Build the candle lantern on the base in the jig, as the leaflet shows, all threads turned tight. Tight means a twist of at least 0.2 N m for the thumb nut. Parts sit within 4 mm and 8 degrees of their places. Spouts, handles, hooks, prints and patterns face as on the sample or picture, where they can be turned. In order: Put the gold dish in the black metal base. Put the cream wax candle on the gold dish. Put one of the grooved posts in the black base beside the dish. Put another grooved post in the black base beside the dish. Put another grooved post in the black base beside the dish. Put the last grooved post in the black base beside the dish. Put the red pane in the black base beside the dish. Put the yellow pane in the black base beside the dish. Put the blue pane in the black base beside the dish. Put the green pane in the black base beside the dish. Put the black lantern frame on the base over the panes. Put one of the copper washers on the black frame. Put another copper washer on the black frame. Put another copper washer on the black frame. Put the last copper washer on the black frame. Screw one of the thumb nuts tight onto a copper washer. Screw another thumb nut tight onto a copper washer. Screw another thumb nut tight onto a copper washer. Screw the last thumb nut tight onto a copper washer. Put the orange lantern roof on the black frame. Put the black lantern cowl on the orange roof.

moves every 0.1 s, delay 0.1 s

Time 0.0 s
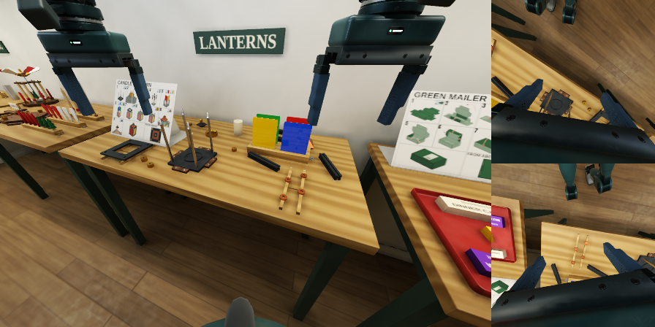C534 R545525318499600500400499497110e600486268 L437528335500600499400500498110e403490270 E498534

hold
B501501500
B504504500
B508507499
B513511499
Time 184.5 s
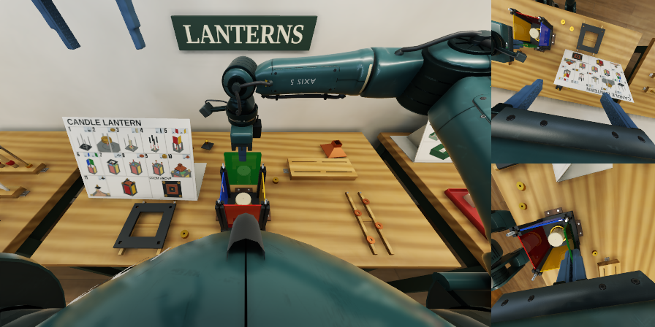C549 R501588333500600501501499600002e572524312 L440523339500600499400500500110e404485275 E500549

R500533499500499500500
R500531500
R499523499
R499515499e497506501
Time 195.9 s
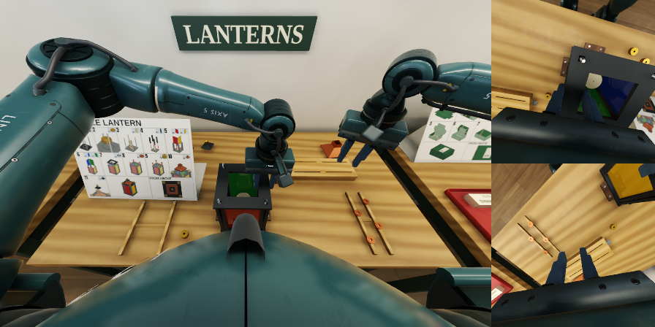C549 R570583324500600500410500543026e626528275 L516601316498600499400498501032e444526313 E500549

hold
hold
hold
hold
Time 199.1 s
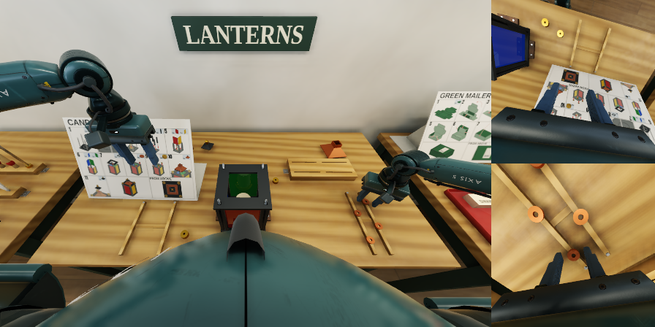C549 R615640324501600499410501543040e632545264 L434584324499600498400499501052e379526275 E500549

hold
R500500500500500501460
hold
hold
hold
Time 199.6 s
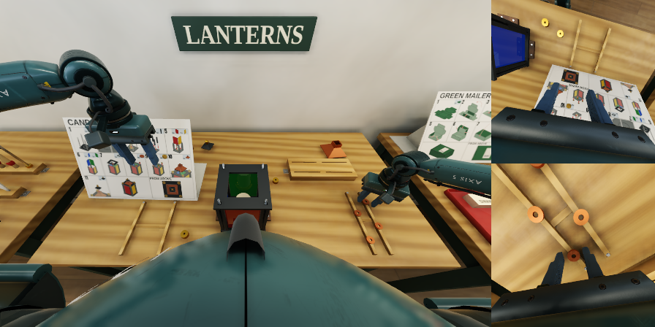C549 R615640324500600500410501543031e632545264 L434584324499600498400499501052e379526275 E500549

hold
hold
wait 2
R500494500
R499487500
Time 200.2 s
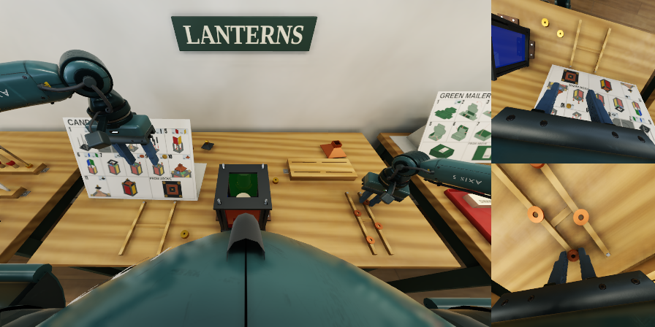C549 R615640324500600500410501543022e632545264 L434584324499600498400499501052e379526275 E500549

R491477501
R481470502e502490497
R468467503500501500500e500489503
R457467504
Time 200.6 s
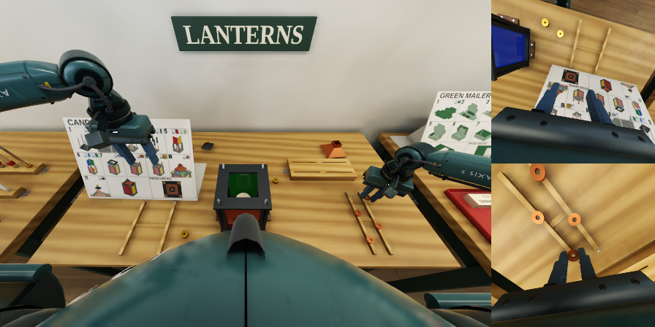C549 R611631325500600500410500544022e633543262 L434583324499600498400499501052e379526275 E500549

R451470504
R449473504
R448474504500501500500
R448474504
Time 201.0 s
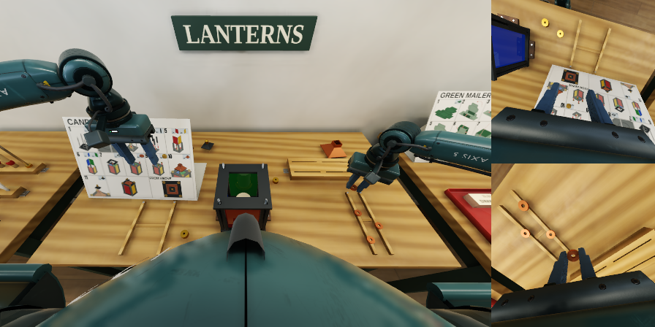C549 R591617327500600500410500545022e630539268 L434583324499600498400499501052e379526275 E500549

R449474504500501501500e483488529
R449475504e480487531 Le500499500
R449474504500501500500
R448475504
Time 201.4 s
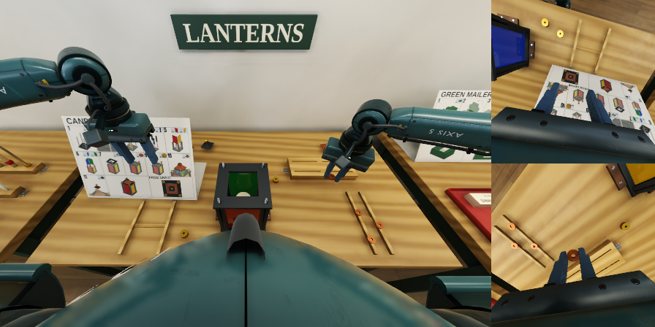C549 R568605329500600500411500546022e623534281 L434583324499600498400499501052e379525275 E500549

R448477504500501500500
R447477505500502501500
R446479504e461486530
R446483504500501500500
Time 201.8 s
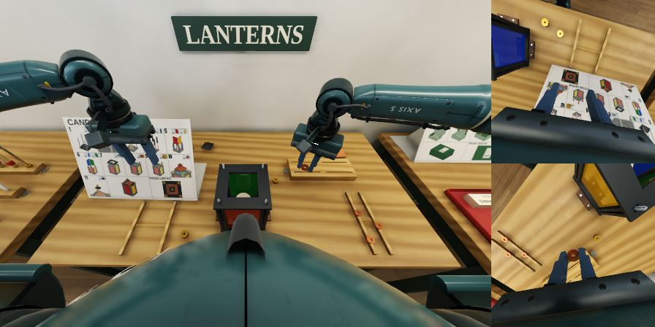C549 R544595331500600501412500548022e610530295 L434583324499600498400499501052e379526275 E500549

R445487504
R444490504
R443495505500501501500
R443498505
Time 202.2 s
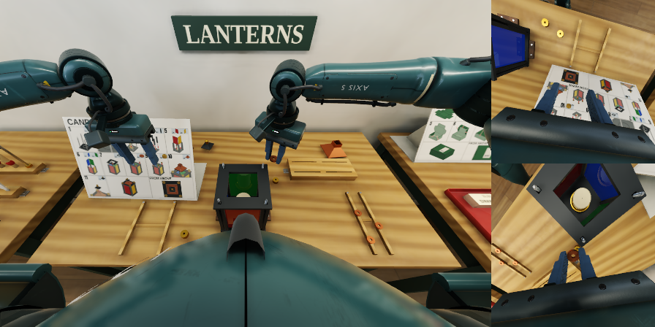C549 R520589333500600500413500549022e589526307 L434583324499600498400499501052e379525275 E500549

R443500504
R446502504501501500500
R459506503
R473507502
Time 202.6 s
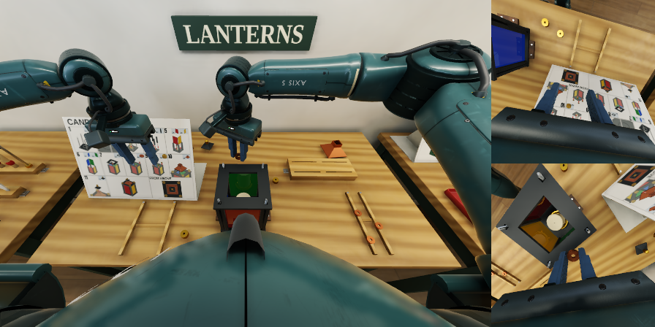C549 R495588335500600500414500550022e566527313 L434583324499600498400499501052e379525275 E500549

R487505502500500501500
hold
hold
hold
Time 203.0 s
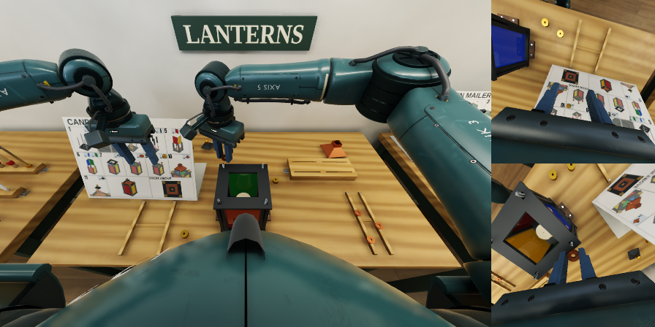C549 R487590335500600500414500551022e559529314 L434583324499600498400499501052e379525275 E500549

R500500500
hold
R499501498
R498502496
R498503495
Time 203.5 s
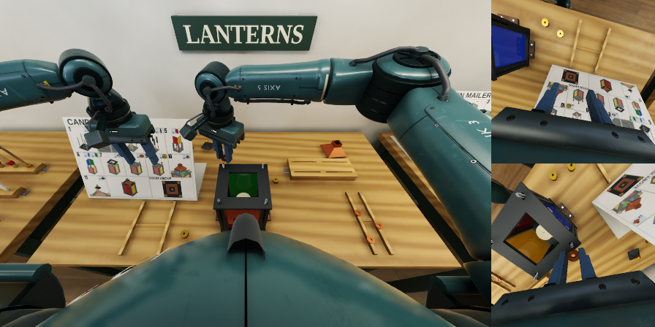C549 R487591335500600500414499551022e559529313 L434583324499600498400499501052e379526275 E500549

R498503496
R498502496
R497502496
R498503497
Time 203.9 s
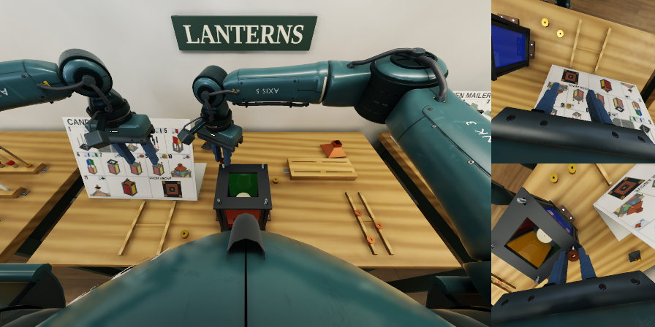C549 R486592333500600500414499551022e558529314 L434583324499600498400499501052e379526275 E500549

R499505499
R500506500
R500505500
R500505500e498498500
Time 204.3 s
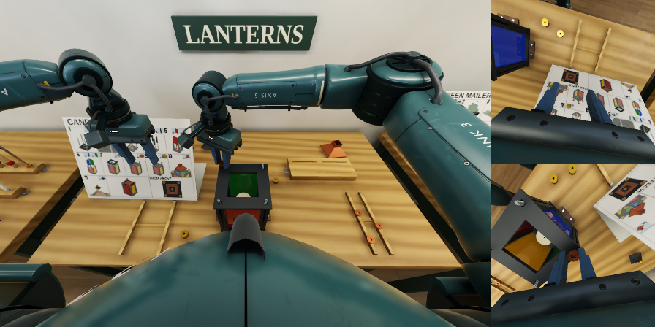C549 R486594332500600500414499551022e558530314 L434583324499600498400499501052e379526275 E500549

R500505500e498498500
R500505500e500501500
R500505500e498504501
R500505500 L500500500
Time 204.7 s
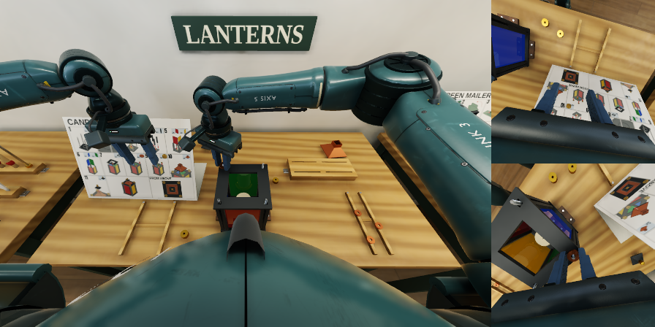C549 R486596333500600501414499551022e557530314 L434583324499600498400499501052e379526275 E500549

R500505500
R500504499
hold
hold
R500501500499500500516
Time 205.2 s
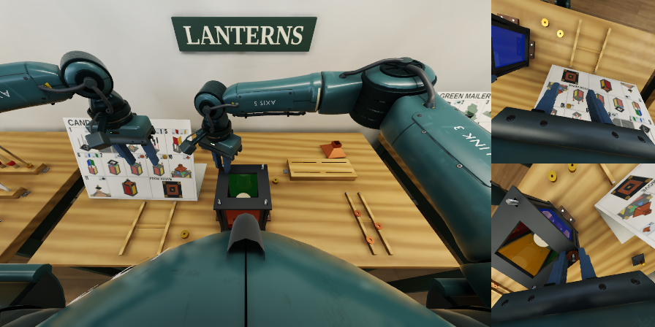C549 R486598333500600501414499551022e557532314 L434584324499600498400499501052e379526275 E500549

hold
hold
hold
hold
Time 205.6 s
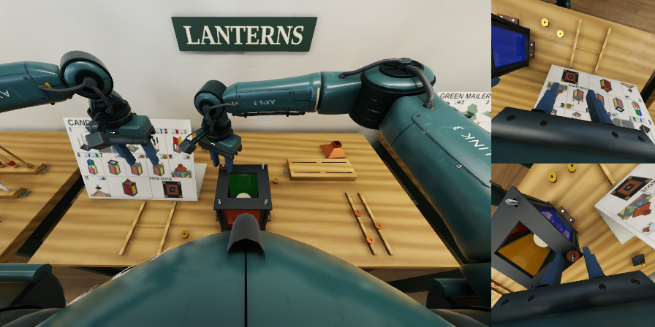C549 R485598333500600500414500551037e557532314 L434584324499600498400499501052e379526275 E500549

hold
R500495500500500500503 L491500500
R501488500 L481500500
R503479500 L471500500500499500500
R509475500 L466500500
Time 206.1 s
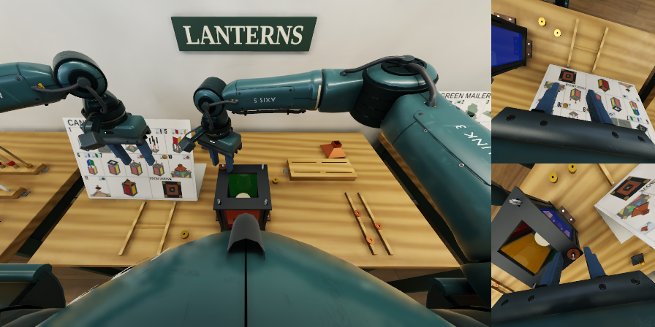C549 R486596333500600500414500551040e557531314 L430584324499600498400499501052e377527272 E500549

R525479499 L471500500500499500500
R542485497500499500500 L479500500
R553492497 L489500500500500500500
R557496496500499500500
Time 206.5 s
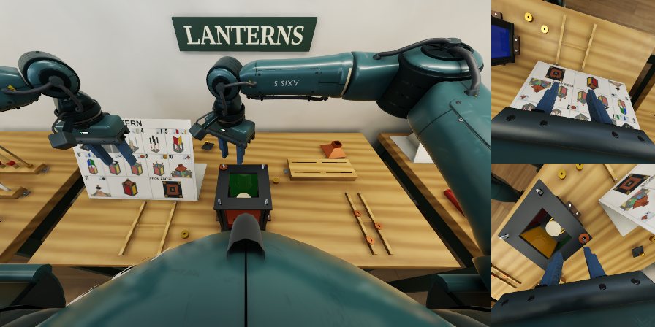C549 R496587332500600500413500550040e569526313 L418584324499600498400499499052e373530265 E500549

R559499496
R558500496500499499500e551497479
R558500496500498499500
R558501496
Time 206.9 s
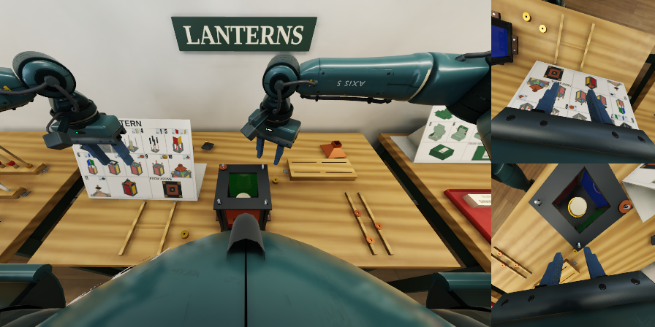C549 R522586330499600501413499549040e592525305 L417584324499600498400499499052e373530264 E500549

R558504496499499500500
R557509496499499500500
R555517496500498499500
R552525496
